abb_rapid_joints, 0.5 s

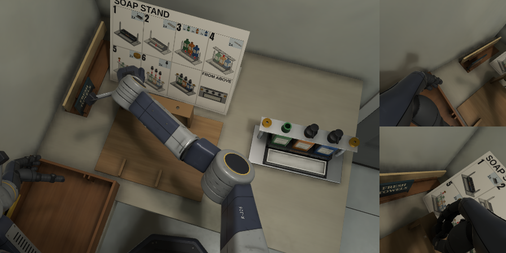R joints -17 63 -61 40 29 -55 39, 616 148 125, 0 0 -100, 94 35 0, 26, tips 15 25 124, 24 66 125, 6 66 125, -10 40 61, -21 40 55. L joints 39 -8 6 134 22 -98 44, 340 304 197, 36 -56 -75, -44 -81 39, 96, tips 15 12 123, 21 -106 124, 4 -106 125, -13 -107 122, -28 -104 102. Torso joints 669. Base. Camera 173 -94 1072, 35 5 -94, 11 -99 -1
T_ROB_R: MoveAbsJ [-17.0,62.8,-60.8,39.6,29.1,-54.7,38.6], vmax, fine, tool0;
T_ROB_R: g_MoveTo 26.1;
T_ROB_R: Set_thumb [15.2,25.1,124.1];
T_ROB_R: Set_index [23.5,66.2,125.1];
T_ROB_R: Set_middle [5.8,66.2,124.9];
T_ROB_R: Set_ring [-9.7,40.1,60.7];
T_ROB_R: Set_little [-20.7,39.8,55.0];
T_ROB_L: MoveAbsJ [38.8,-7.8,5.7,134.0,22.0,-98.3,44.3], vmax, fine, tool0;
T_ROB_L: g_MoveTo 96.0;
T_ROB_L: Set_thumb [15.1,12.0,123.1];
T_ROB_L: Set_index [21.1,-105.7,124.2];
T_ROB_L: Set_middle [4.0,-106.2,125.3];
T_ROB_L: Set_ring [-12.5,-106.9,121.5];
T_ROB_L: Set_little [-28.1,-104.4,102.2];
Set_torso [669.0];
Set_base [0.0,0.0,0.0];

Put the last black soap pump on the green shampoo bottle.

T_ROB_R: MoveAbsJ [-12.9,69.6,-59.5,49.8,33.3,-67.5,37.2], vmax, fine, tool0;
T_ROB_R: g_MoveTo 11.4;
T_ROB_R: Set_thumb [16.1,38.9,120.6];
T_ROB_R: Set_index [22.6,58.9,123.2];
T_ROB_R: Set_middle [5.6,59.0,122.3];
T_ROB_R: Set_ring [-9.7,40.6,58.2];
T_ROB_R: Set_little [-21.2,40.8,51.7];
T_ROB_L: MoveAbsJ [38.8,-7.9,5.7,134.1,22.0,-98.2,44.3], vmax, fine, tool0;
